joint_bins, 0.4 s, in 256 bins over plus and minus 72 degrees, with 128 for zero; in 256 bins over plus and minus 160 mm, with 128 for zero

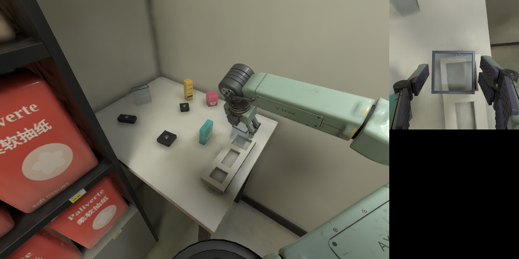R joints 56 109 -86 120 -98 84 90, 730 5 89, 40 -18 -90, -39 -92 0, 75. Torso joints 618. Base. Head 18 45. Camera 234 25 531, 68 22 -70, 31 -95 0

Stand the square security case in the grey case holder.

128 128 128 128 128 128 128 112 128 128 128 128 128 128
